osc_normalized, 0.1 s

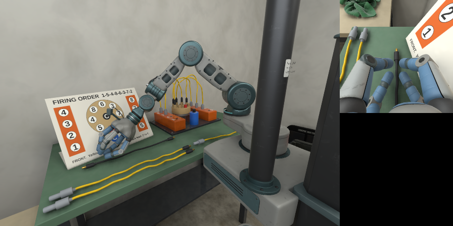R 330 540 51, -16 76 -63, 78 -29 -55, 25, tips 0 -22 157, 21 0 158, 0 22 157, -22 0 158. Base. Camera -284 475 355, 90 -33 -27, -36 -93 -5

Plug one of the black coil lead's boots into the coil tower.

[-0.010, 0.043, -0.037, 0.000, 0.000, 0.000, 0.67, 0.000, 0.000, 0.000, 0.000, 0.000, 0.000, 0.000, 0.000, 0.000, 0.000, 0.000, 0.000, 0.000, 0.000, 0.000]
